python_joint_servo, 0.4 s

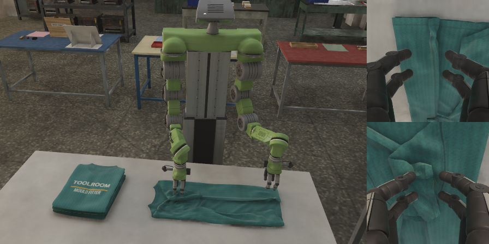R joints -6 -17 34 86 133 130 -34, 418 -162 55, -1 0 -100, -99 12 1, 34, tips 18 -25 147, 18 25 146, -18 25 147, -18 -25 146. L joints 16 -17 49 77 126 140 -77, 438 297 114, 0 -1 -100, 99 -12 0, 50, tips 18 33 146, 18 -33 147, -18 -33 146, -18 33 146. Torso joints 799. Base. Camera 1594 -169 1160, -86 2 -51, 1 100 1
right.servo_j([-0.108, -0.299, 0.596, 1.499, 2.322, 2.264, -0.589])
right.gripper.move(0.034)
right.move_thumb(0.018, -0.025, 0.147)
right.move_index(0.018, 0.025, 0.146)
right.move_middle(-0.018, 0.025, 0.147)
right.move_ring(-0.018, -0.025, 0.146)
left.servo_j([0.274, -0.294, 0.847, 1.352, 2.201, 2.451, -1.337])
left.gripper.move(0.050)
left.move_thumb(0.018, 0.033, 0.146)
left.move_index(0.018, -0.033, 0.147)
left.move_middle(-0.018, -0.033, 0.146)
left.move_ring(-0.018, 0.033, 0.146)
torso.move(0.799)
base.move(0.000, 0.000, 0.000)

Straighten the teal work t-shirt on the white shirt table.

right.servo_j([-0.113, -0.279, 0.522, 1.483, 2.395, 2.148, -0.512])
right.move_index(0.018, 0.025, 0.147)
right.move_ring(-0.018, -0.025, 0.147)
left.move_index(0.018, -0.033, 0.146)
